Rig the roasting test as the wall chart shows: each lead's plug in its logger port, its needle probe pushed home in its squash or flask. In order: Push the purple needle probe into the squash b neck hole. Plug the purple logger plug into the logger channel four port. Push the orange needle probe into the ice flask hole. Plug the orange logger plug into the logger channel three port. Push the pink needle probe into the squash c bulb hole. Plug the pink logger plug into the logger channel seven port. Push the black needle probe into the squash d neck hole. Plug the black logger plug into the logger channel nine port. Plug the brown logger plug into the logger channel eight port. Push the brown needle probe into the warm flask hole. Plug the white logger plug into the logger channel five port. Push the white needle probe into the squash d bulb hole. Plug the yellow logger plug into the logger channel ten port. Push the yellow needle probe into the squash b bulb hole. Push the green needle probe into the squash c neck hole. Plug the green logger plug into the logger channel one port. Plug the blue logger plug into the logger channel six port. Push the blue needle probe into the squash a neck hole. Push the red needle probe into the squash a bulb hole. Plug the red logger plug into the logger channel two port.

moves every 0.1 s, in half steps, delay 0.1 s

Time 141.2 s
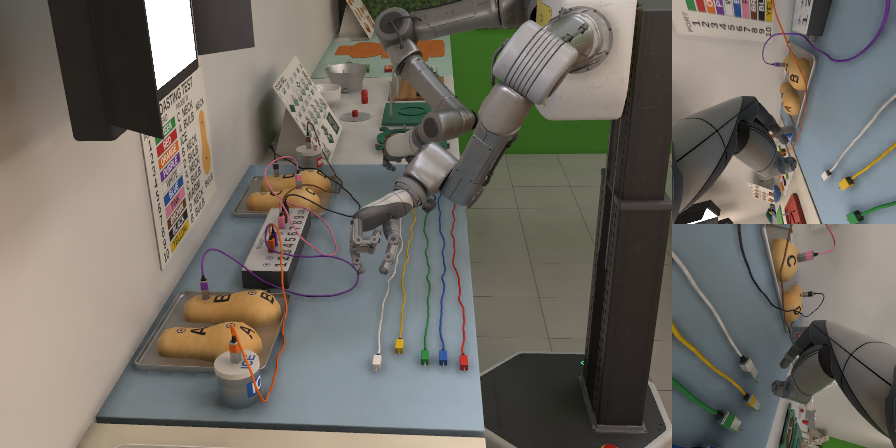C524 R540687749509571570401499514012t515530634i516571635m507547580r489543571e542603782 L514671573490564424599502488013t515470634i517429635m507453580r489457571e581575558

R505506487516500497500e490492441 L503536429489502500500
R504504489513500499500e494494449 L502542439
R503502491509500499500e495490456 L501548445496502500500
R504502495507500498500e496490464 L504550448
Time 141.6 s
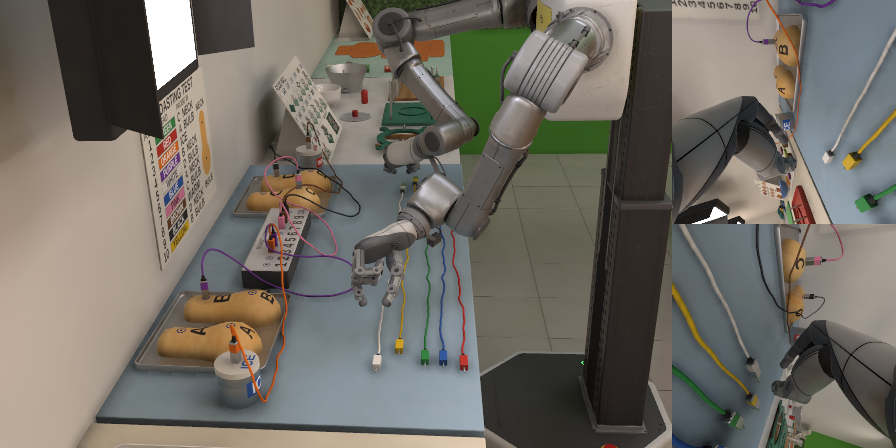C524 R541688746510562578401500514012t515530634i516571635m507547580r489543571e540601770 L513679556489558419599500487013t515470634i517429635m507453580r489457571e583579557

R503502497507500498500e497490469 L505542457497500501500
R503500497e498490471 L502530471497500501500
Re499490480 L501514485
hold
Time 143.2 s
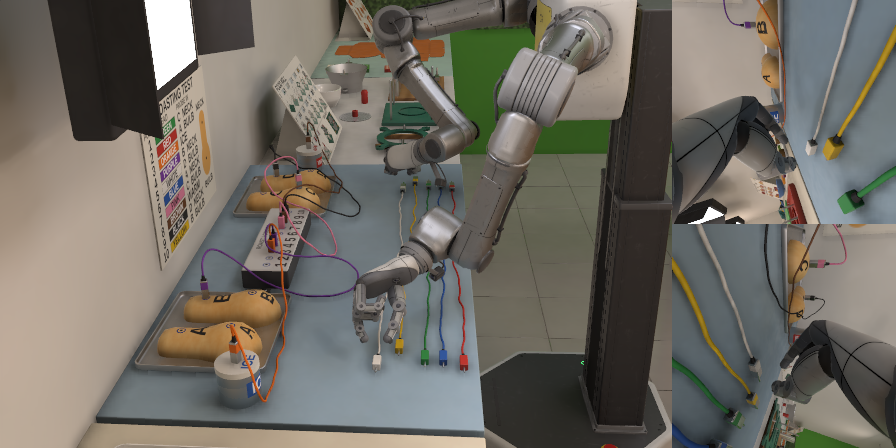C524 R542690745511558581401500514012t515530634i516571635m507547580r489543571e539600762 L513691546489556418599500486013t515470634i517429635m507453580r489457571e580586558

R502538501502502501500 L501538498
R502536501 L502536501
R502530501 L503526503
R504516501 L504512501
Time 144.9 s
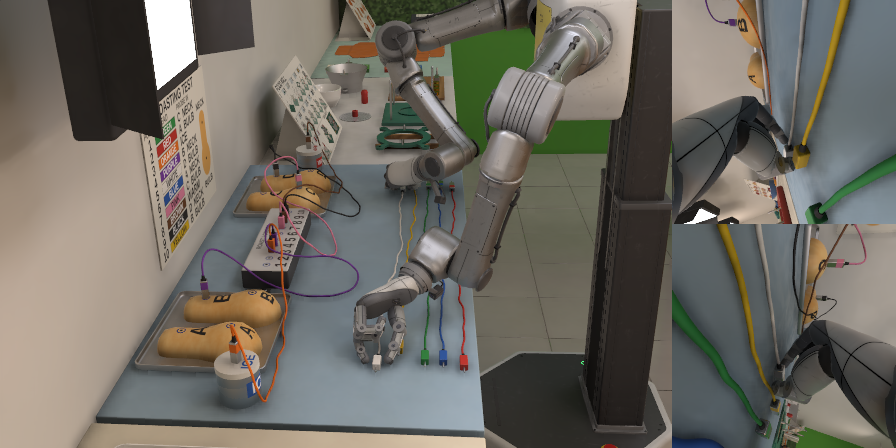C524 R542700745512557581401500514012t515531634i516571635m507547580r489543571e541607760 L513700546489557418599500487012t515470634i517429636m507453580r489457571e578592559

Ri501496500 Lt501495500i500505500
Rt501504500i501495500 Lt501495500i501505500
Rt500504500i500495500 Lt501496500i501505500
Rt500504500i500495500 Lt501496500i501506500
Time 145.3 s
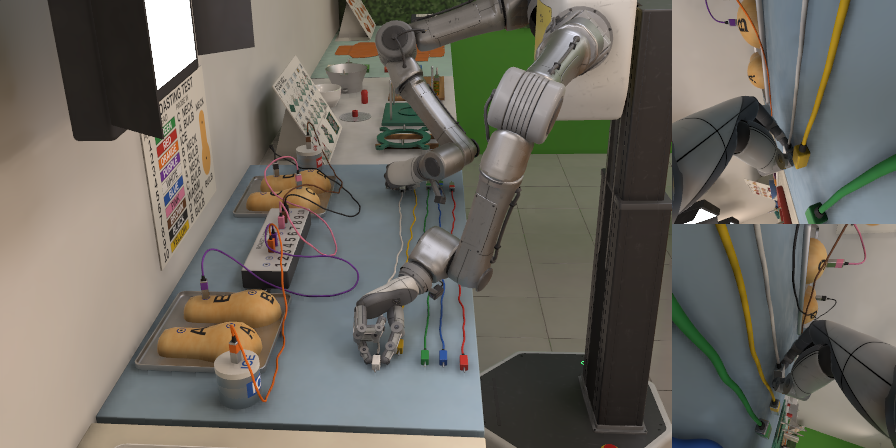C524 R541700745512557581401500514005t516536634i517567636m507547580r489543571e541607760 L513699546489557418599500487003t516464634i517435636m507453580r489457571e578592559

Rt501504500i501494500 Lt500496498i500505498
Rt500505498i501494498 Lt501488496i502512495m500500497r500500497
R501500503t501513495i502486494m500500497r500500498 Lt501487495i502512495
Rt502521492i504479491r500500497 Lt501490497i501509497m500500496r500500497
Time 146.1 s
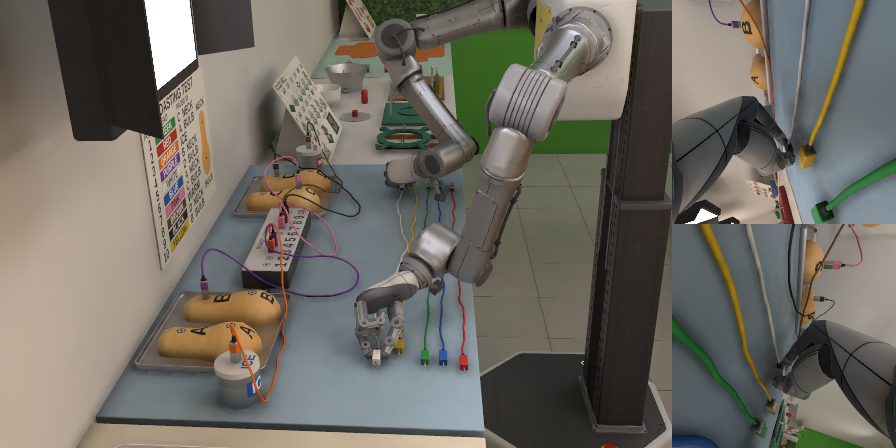C524 R541695743512557581401500514001t517538634i517563635m507548575r489544566e540604759 L513695548489557419599500487001t516462634i517437635m507453574r489457565e579589558

R487430482488502504500t501510497i502490497m500500497r500501497e488420491 L494436549510502495500t501490497m500500497r500499497
R474428497478504507500t501513496i502488496m500500497r500501497e491434546 L483440564522504493500t501488496i502512496m500500497r500499497
R462432511469506510500t501515495i502486495m500500497r500501497e496438586 L471448577531506492500t501490497i502509497m500500497
R458436521466506511500t502517494i503483494m500500497 L467452584534506489500t501489497i502510497m500499497r500499498
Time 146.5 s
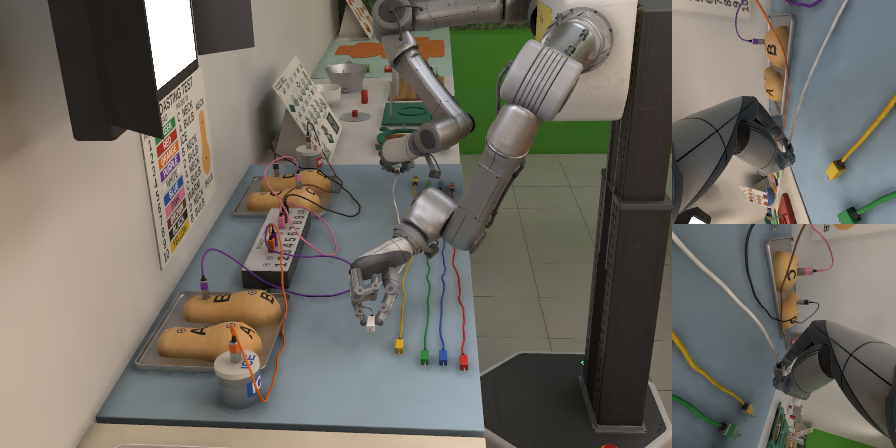C524 R537683741511567574401498516001t517538634i517563635m507548572r489544563e538592761 L511685558490566426599498485001t516462634i517437635m507453571r489455562e582581557

R458436521466506511500t502519493i503481492m500500497r500501498 L465452583536506488500t501487496i502513496
R459438519466506511500t502522492i503479491m500501497 L466454579536508488500t501485495i502515494r500498499e498464506
R459438519464508512500t502518493i503483493r500502499 L466456579536508490500t501483494i502518493e490468509
R459438519464508512500t501512496i502490496 L466456579536506490500t501481493i503519492
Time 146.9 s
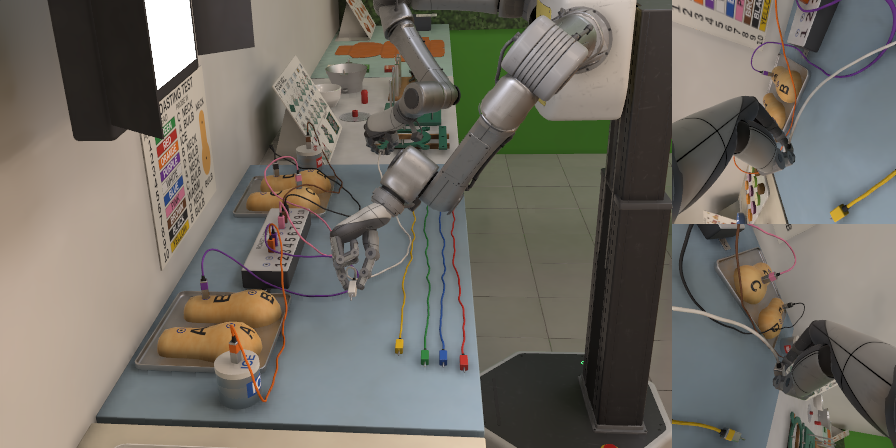C524 R527671744507584554402495521001t517538634i517562635m507549568r489546560e540578781 L504676576493584446597494479001t517462634i517437635m507452568r489454560e583573557

R460440521464506512500t501510497i502491497 L465456581538506489500t501483494i503517494
R459440523465506513500t500509497i501491497e539458585 L464454580538508489500t501481493i503519492
R459442523466506511500t501511497i502488496 L464456580536508490500t502479492i504521491
R458444521464506510500t501513496i502486495 L466456579536506490500t502479492
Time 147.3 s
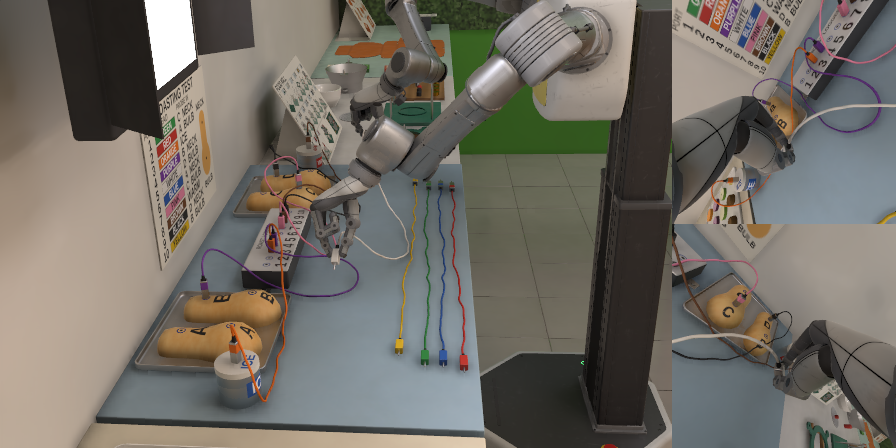C524 R517657748501596528404493529002t517538634i517564635m507549567r489547560e550566804 L495667597500596473595492471001t517462634i517438635m507452568r489453560e580567560

R456450522464506512500t501511496i502488496 L464458578536506490500t501482494i503518493
R453456523464506512500t501510497i501490497 L462460580536508488500t501480493i502520492
R450466526464506512500t501512496i502487496e545502564 L459466581536508488500t501482494i502518493m500499499e446472537
R445474527464506512500t501515495i502485494 L455472579536506490500t502480493i504520492e436472546
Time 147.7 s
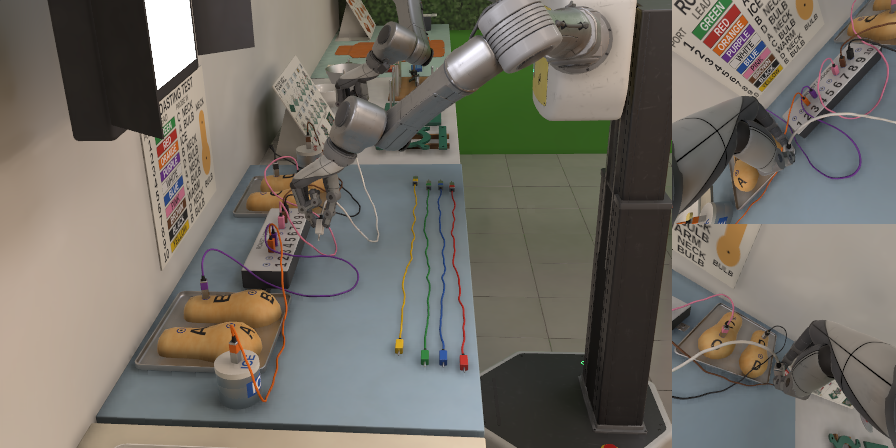C524 R508649750495600505406494534002t517538634i517564635m507549567r489547560e558565816 L488661612507600496593492464001t517462634i517437635m507452568r489453560e575563563

R443482526464506512500t502517494i503483493 L451480580536506490500t502479492i504521491e428478554
R441490527464506512500t502519493i503481492 L445486580536506490500t502479492e431508549
R436498527464506512500t502521492i503479492 L442492581536506488500t502479492e437544538
R436506527463506514500t502521492 L441500583536506488500t502479492e436578534
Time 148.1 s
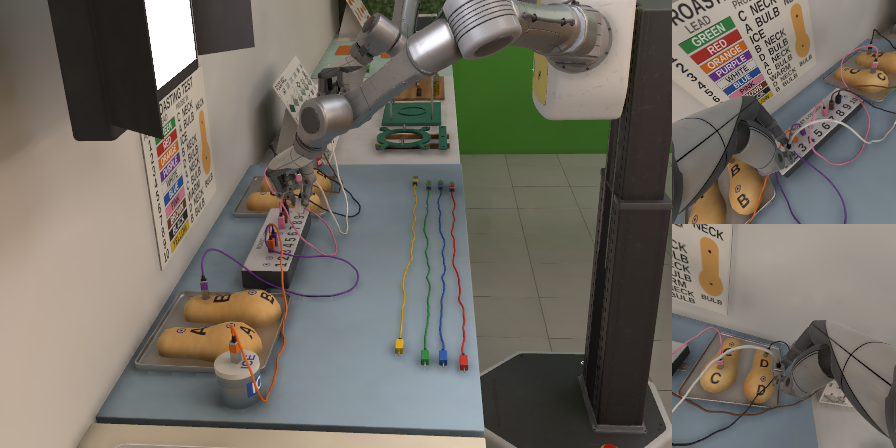C524 R493646755486596477408496540001t517538634i517563635m507549567r489547560e568569829 L476657632516596524591495458001t517462634i518437635m507451567r489453560e559563575

R440520523465506513500t502521492 L439504584536506488500t502479492
R452542520466506511500t502521492 L439506584536506488500t501479492
R468564516471506510500t502521492 L447522572531506490500t501479492
R485580511478506509500t502521492e509594510 L464550551521504495500t502479492e470562534
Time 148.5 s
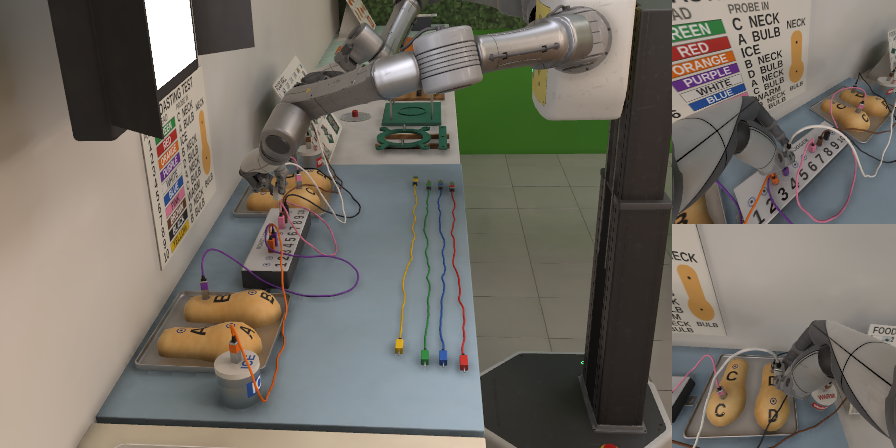C524 R482651758478588459410499544001t517538634i517563635m507549567r489547560e571578833 L464658648525586544588498453001t517462634i518437635m507451567r489453560e549577581

R498578506483504506500t502521492e507584503 L483560528511500498500t502479492e468572539
R502560501487502506500t502521492e506566500 L493552512t502479492
R505538498t502521492 L501534503t502479492
Rt502518494i503483493 L504514500t502479492
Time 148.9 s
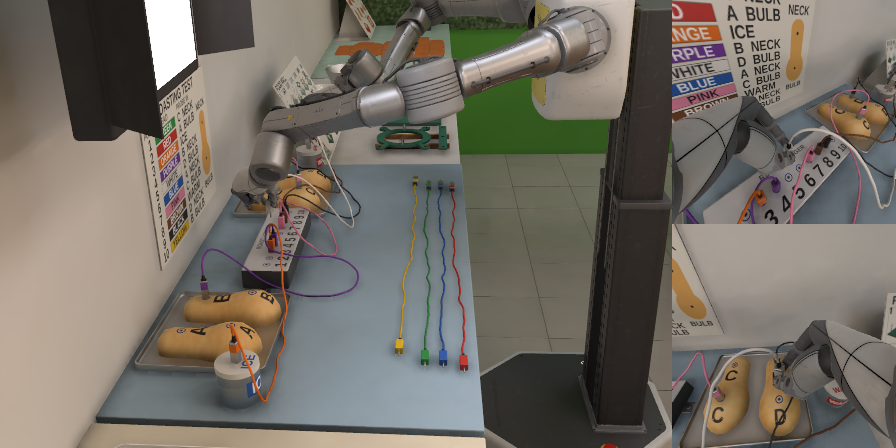C524 R480665759474582450411500546001t517538634i517563635m507549567r489547560e573594835 L460669654528582550588500452001t517462634i518437635m507451567r489453560e543592588

R502504501497502501500t501511497i502489496 Lt501486495i502515494
Rt501509497i502491497 Lt500491497i501509497
Rt501509497 L502496501t500491497
Rt501510497i501491497 Lt500490497
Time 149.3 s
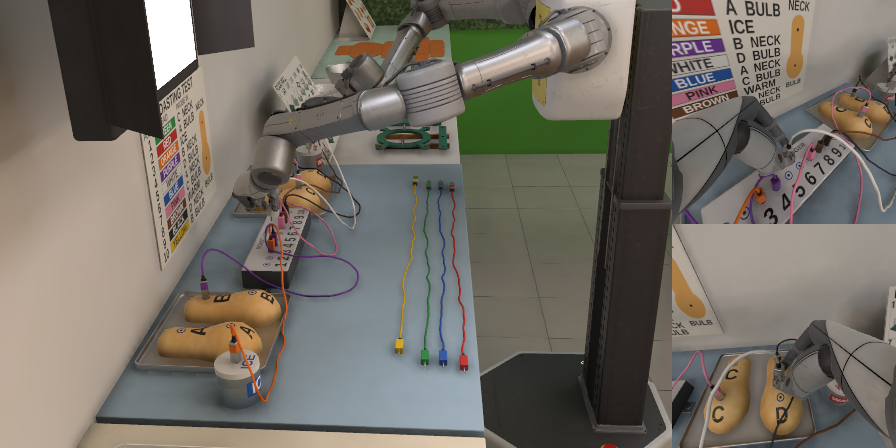C524 R480666759473582449412500547002t516538634i518563635m507549567r489547560e574597835 L460670654527582550588500452002t516462634i517437635m507451567r489453560e543593588

Rt501510497 Lt500490497
Lt500490497
Lt500490497
Lt500490497
R504500500 L502502501502500501500t500490497
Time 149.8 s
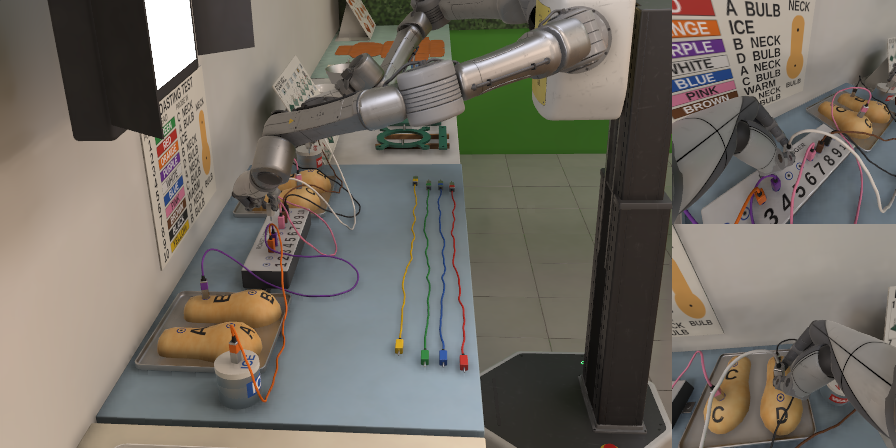C524 R480666759473582449412500547002t516538634i517563635m507549567r489547560e574597835 L460670654527582550588500452002t516462634i517437635m507451567r489453560e543593588

R504510500 L503512499t500490497
R503522499499500502500 L505526498504500500500t500490497
R503534497497500503500 L506538496505500498500t500490497
R504540495497498503500 L508542496505500498500t500490497
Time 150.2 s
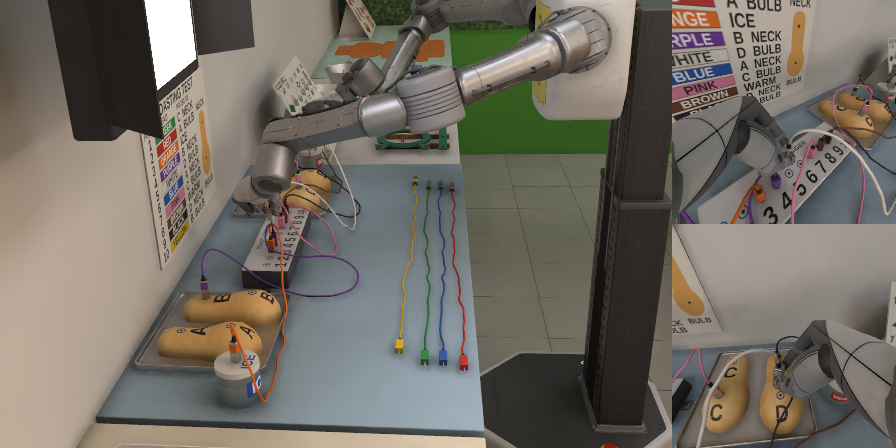C524 R481669759472581449412499547002t516538634i517563635m507549567r489547560e574599835 L460674653528581552588501452002t516462634i517437635m507451567r489453560e543596589

R505534498 L513530499t500490497
R504520501499500502500 L516516497502500501500t500490497
R504506501 L513504499t500490497
Lt500490497
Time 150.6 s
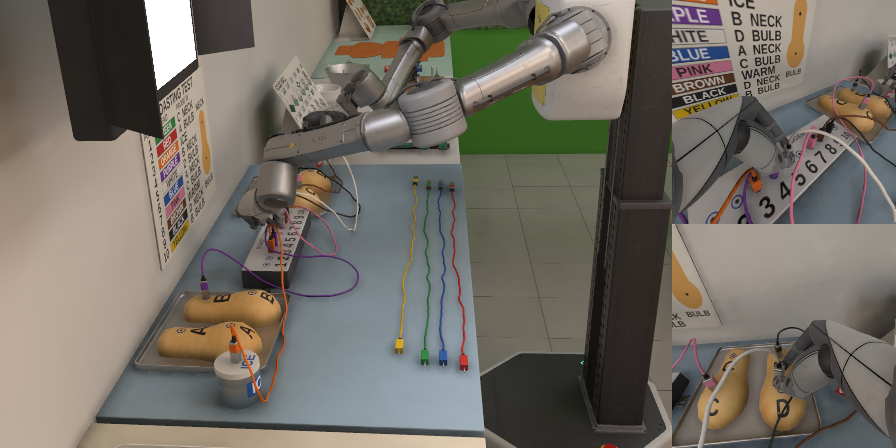C524 R481676759472580448411499546002t516538634i517563635m507549567r489547560e575606834 L462680653528580553588501452002t516462634i517437635m507451567r489453560e544602589

R503498499 Lt500490497
Lt500490497
Lt500490497
Lt500490497
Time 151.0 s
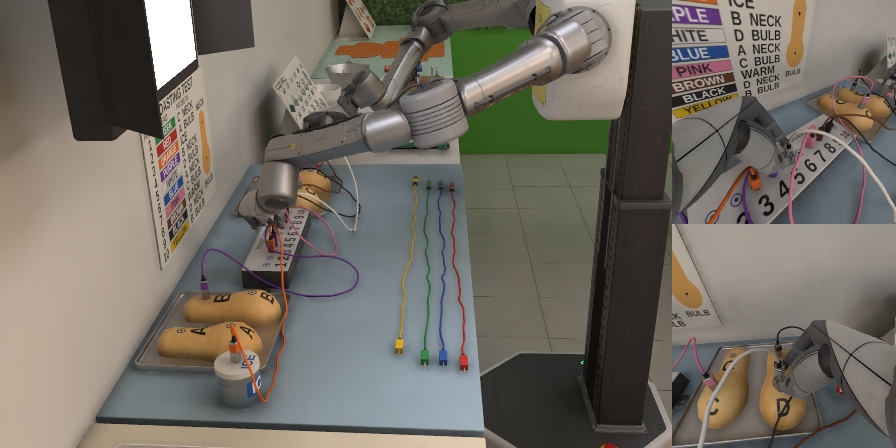C524 R481676758472580448411499546002t516538634i517563635m507549567r489547560e575606834 L463680653528580554588501452002t516462634i517437635m507451567r489453560e545602588

Lt500490497
R503496499 Lt500490497
Lt500490497
Lt500490497
Lt500490497
Lt500490497
R501500503 L504498501497500501500t500490497
R501502503 L504500501496500500500t500490497
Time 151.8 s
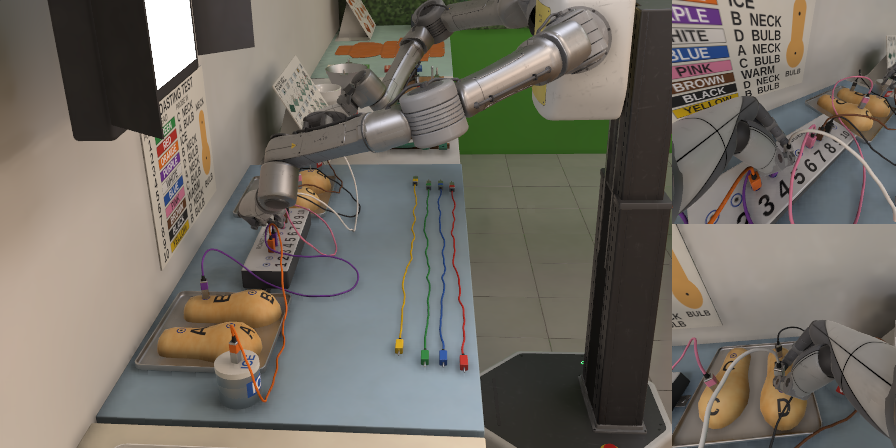C524 R481676758472580448411499546002t516538634i517563635m507549567r489547560e575606834 L463680653528580554588501452002t516462634i517437635m507451567r489453560e545602588

R501508503e492500493 L502506501t500490497
R502512501e494504493 L501510503t500490497
R502516501 L502510501499500502500t500490497
R502518501 L504504501t500490497
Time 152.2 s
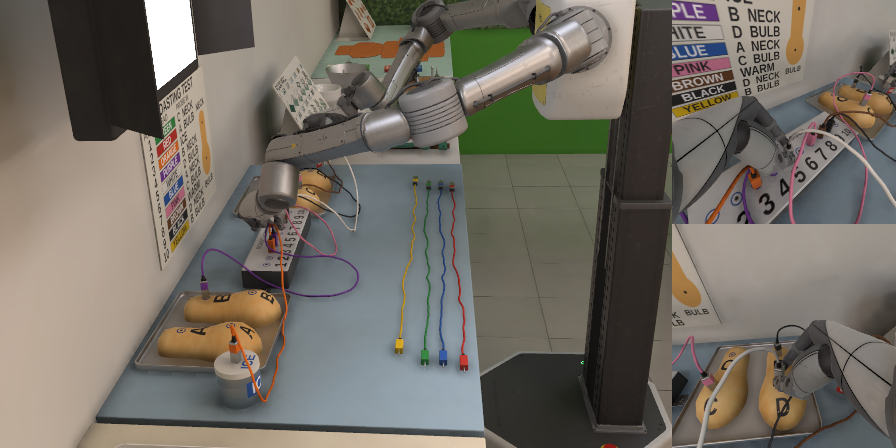C524 R481678758472580448411499546002t516538634i517563635m507549567r489547560e575608834 L462682653528581552588500452002t516462634i517437635m507451567r489453560e544603589

R502512501 Lt501489497i502511497
Rt501511497i502489497 Lt501486496i502513496
Rt501512496i502488496 L502500501t500489497i501511496
Rt501509497i502491497 Lt501487496i502513495
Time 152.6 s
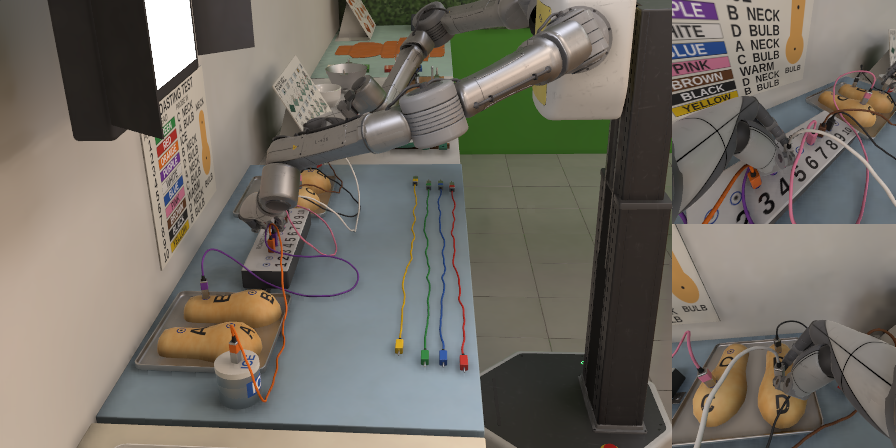C524 R481680758472580448411499546002t517538634i517563636m507549567r489547560e575609833 L463682653528581552588501452002t517462634i518437636m507451567r489453560e544603589

Rt500509498 Lt501484495i502516494
Rt501509498i501491497 Lt502482493i503518493
Rt501509498 Lt502479492i503520492
Lt502478492i504521491
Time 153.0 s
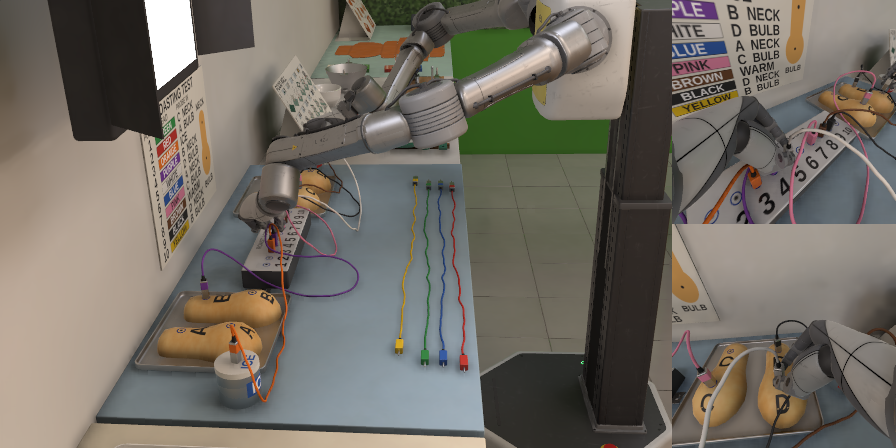C524 R481680758472580448411499546002t516538634i518563635m507549567r489547560e575609833 L463682653528581552588501452002t517462634i517437635m507451567r489453560e544603589

Rt501513496i502487496m500500501 Lt502477491i504523490
Rt502519493i503481493 Lt503469486i505530485
Rt502519492 L502500501t503470487
R502504501t502520493i504480492 L502504501t504466484i505534482
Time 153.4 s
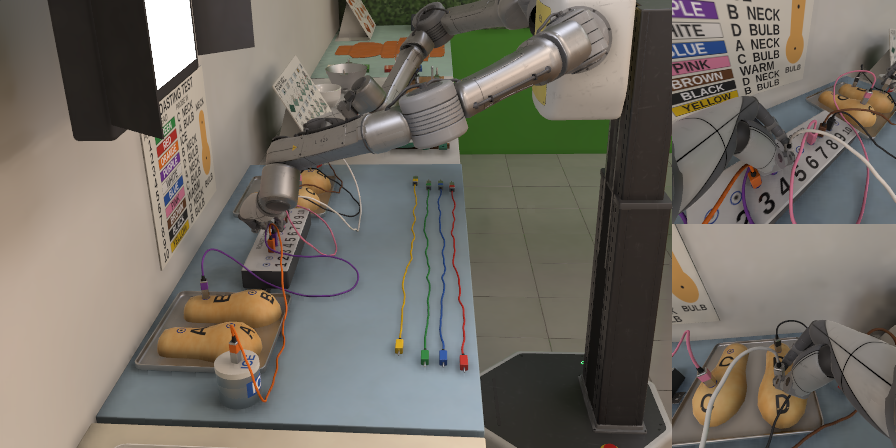C524 R481680758472580448411499546001t517538634i517563635m507549568r489547560e575609833 L463683653528581552588501452001t517461634i519437635m507451567r489453560e544603589

R502508501t502520493 L504510501t505462480i507537478
R502512501t502519493 L504514501t506459478i508540476
R500516500t502522492i502476490 L504516501t506459478
R500518500t503526489i503472487 L504518501t506459478e493510514
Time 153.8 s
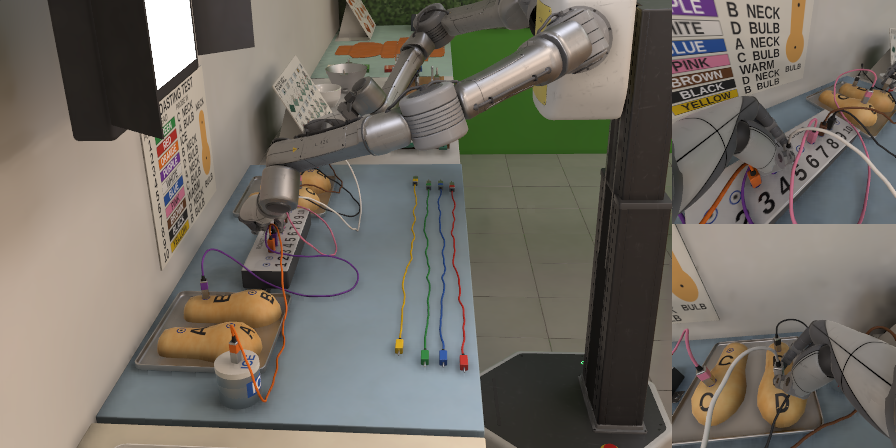C524 R481681759471580447411499546001t517539634i519563636m507549568r489547560e575610833 L463684653527581552588501452000t517461633i517437635m507451567r489453560e544604590

R501518498t504530486i501468483 L502520501t506460478
R499518497501500498500t505534483i500465480 Lt506460478
R501518498t506539480i506462478 L504514501t506459478
Rt507542477i508461477 Lt506459478
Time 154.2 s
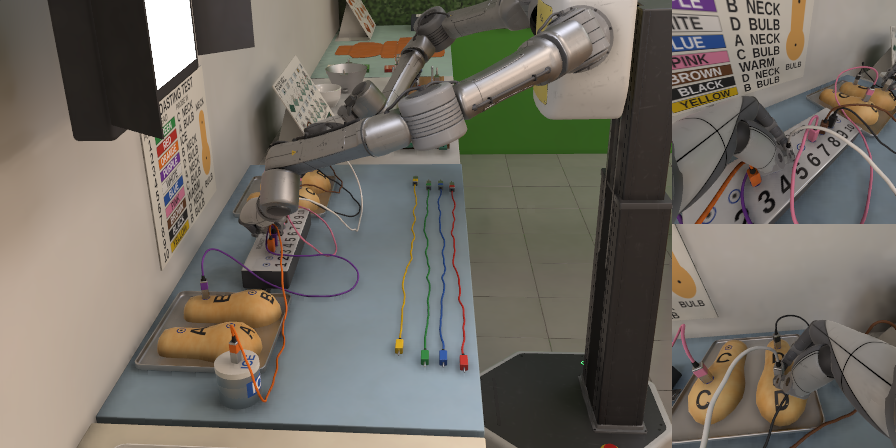C524 R481684758472580448411499546001t517539634i518562635m507549568r489547560e575612832 L462685653527581552588501452000t517460633i517437635m507450566r489453560e544605591

R503510499t507542477 L504510501t506459478
R502504501t507541477 L504506501t506459478
R502502501t507541477 L504502501t506459478
R502502501t507541477 Lt506459478
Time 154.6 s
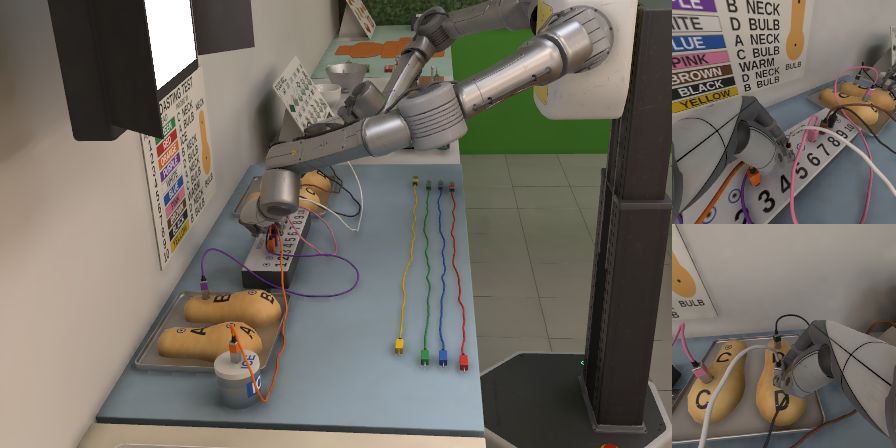C524 R481684758472580448411499546000t517539634i518562635m507549568r489547560e575612832 L463685653527581552588501452000t517460634i517437635m507450566r489453560e544605591

Rt507542477 L504502501t506459478i509541476
Rt507541477 Lt506459477i509541475
R502502501t507541477 Lt506459477
Rt504529487i505473487 Lt505461480i509540477
R502500501t501507498i501493498 L504500501t502474489i505528487m500500502r500502503
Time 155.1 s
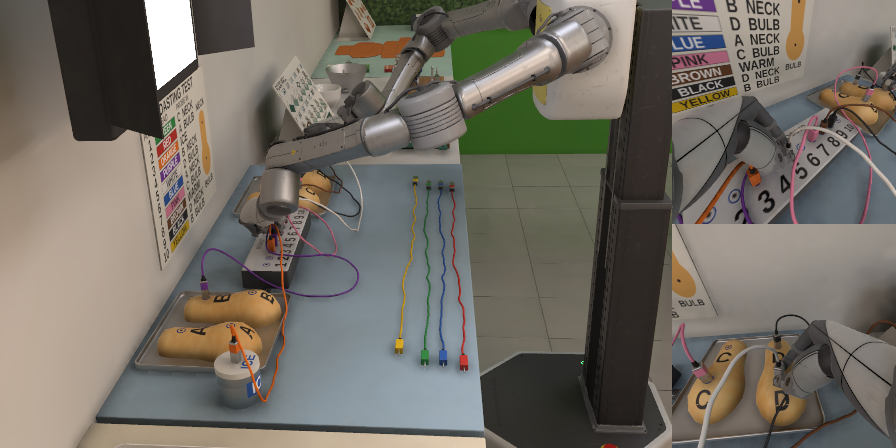C524 R481684758472580448411499546000t517539634i518562635m507549568r489547560e575612832 L463685653527581552588501452000t517460633i517437635m507450566r489453560e544604590

Rt500499500i500501500 Lt500496498i501506497m500504508r500503507
R502498501 L502498501t499508500i499493500m499502509r500501506
Ri500501500 Lt498509500i498492500m499501509r500502507
R502496501t500500499 L504496501t499509501i499491501m500500508r500501505
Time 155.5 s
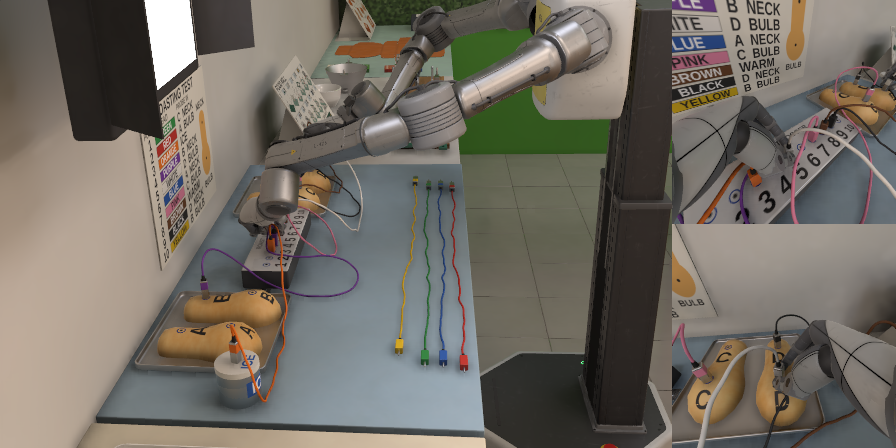C524 R480684758472581448411499546004t516536634i517564635m507549568r489547560e575612832 L462685653528581552588501452005t516465634i517434635m507453571r489455567e544604590

R504492501t500498499i500503499 L504494501t499504501i499497501m500500506
R506482507t499493500i499507500m500498503r500498504 L501482496t500500501m500499507
R508468512i499508500m500499504r500497507e502472511 L500466489t500498500i500502500m499499508
R512448519t499496501i499504501m500499508r500497507e503456516 L495442479m499499508
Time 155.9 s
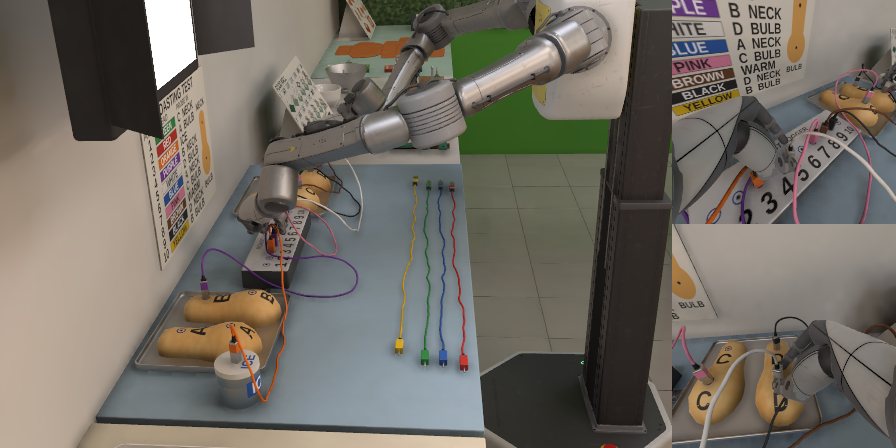C524 R481681759472581448411499546010t516532634i517569635m507548570r489545563e575611833 L462682652528581552588501452014t515470635i516428636m507453579r489457571e544603590

R519436524503500499500t500500501i499500500m500500505r500499506e509444522 L494428470497500501500m500500503
R530438522510498497500t500501500r500500504e508436520 L508430456488498504500m500500498
R540450513517496496500m499500502r500500503e500436511 L529444445479496505500m500501498
R546470502524496492500i500499500 L546460438471494508500m500501498
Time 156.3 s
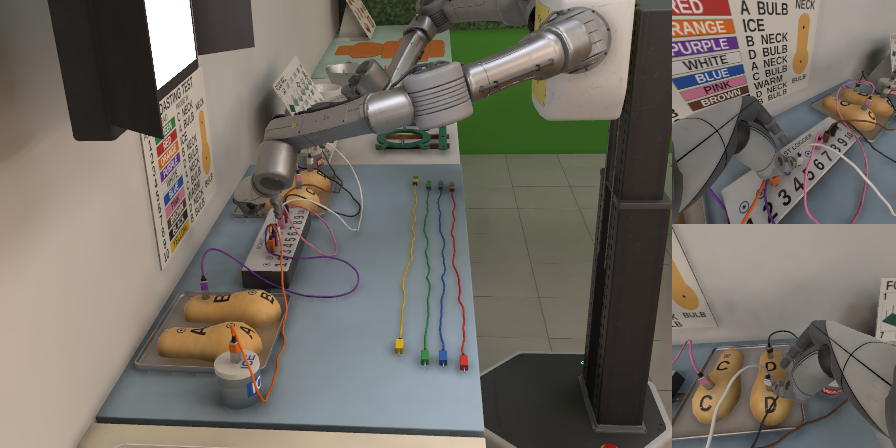C524 R485670764473583451411498546013t515530634i516571635m507547576r489544570e578599838 L462669644525584547588500453012t515469634i516430636m506452583r489457571e546593584

R549488495529494490500m500500502 L556476436466494511500m500501498
R550498493532494488500m500500502 L558482436464494510500m500500498e534404477
R548502492532494488500m500500502 L555484437466494511500e529402490
R545504493529494490500m500500502 L551486444469494510500e527414497
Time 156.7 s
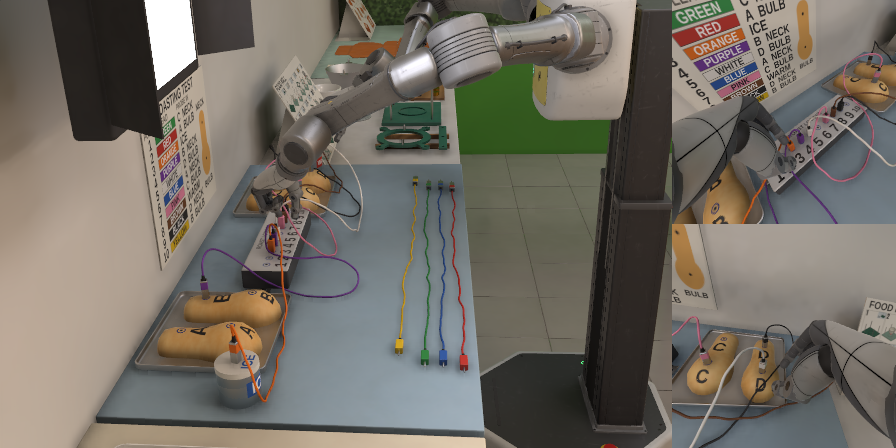C524 R497668764481594471409495541012t515531634i516571635m507547578r489543571e575588837 L474665628515596524591496459012t515469634i516430636m507453581r489457571e557568575

R541502492527494491500 L550486451471496508500e536450484
R542504490529494492500 L555488450469496508500e553494460
R545502489531494490500 L560490443467494509500
R549502488532496488500 L560490437466494511500
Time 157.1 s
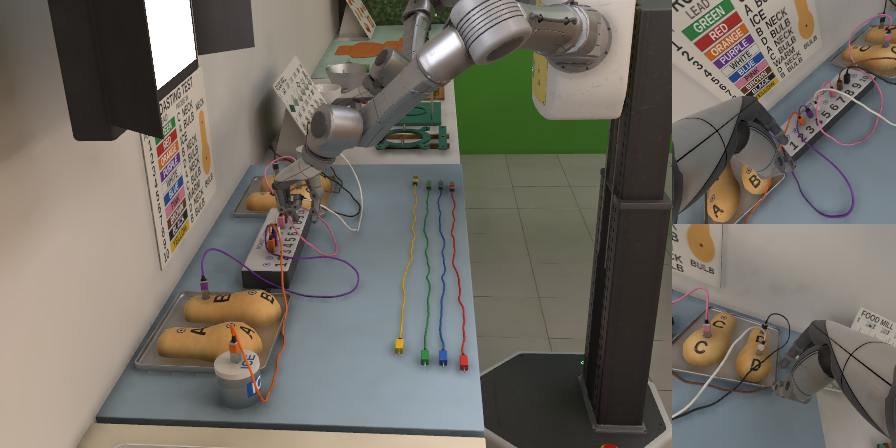C524 R505668763487598487407493537012t515531634i516571635m507547580r489543571e571585834 L483662617509599505593493463012t515469634i516430636m507453581r489457571e565562570

R551504489532494488500e462486460 L558490436466494511500
R550506491534494489500e457488454 L555496437464494510500
R550508493534494489500e456488452 L555500439464494510500
R550510491534494489500 L554506437464494510500
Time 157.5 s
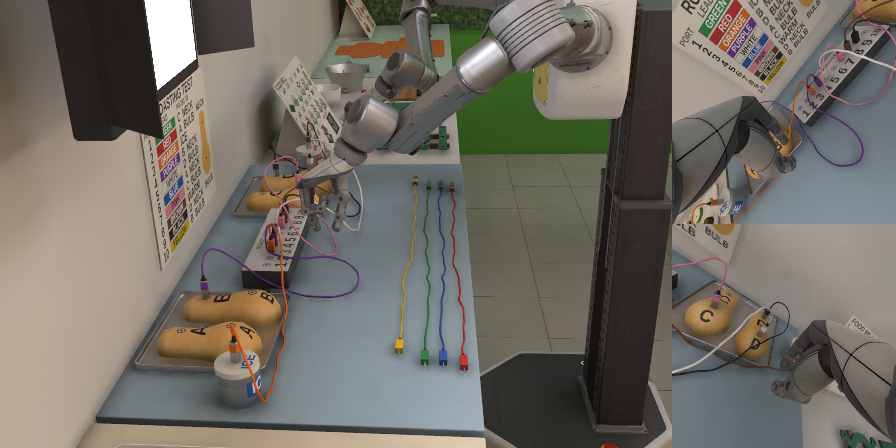C524 R515669762494599510405492532012t515531634i516571635m507547580r489543571e564582827 L494661602501598480595493469012t515469634i516430636m507453581r489457571e579563561

R551512489534494489500 L554510437464492510500
R551516489532494488500 L554516437464492510500
R550518491532494488500 L554522437464494510500
R550520491534494489500 L554526437464494510500
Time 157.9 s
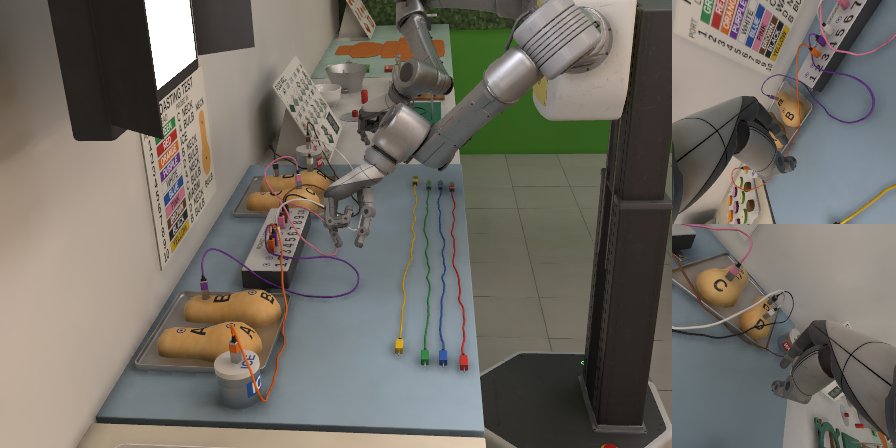C524 R526672760501595532404492526012t515531634i516571635m507547580r489543571e556583818 L505663587495590456597494476012t515469634i516430636m507453581r489457571e588565557

R550524491534496489500e459522427 L552528436464494510500
R550530491534496489500e460526423 L549534437466494511500e497518497
R550534491534494489500e459520410 L548540439466494511500e488526498
R550538491534494489500e459510393 L544546446469494510500e481538499
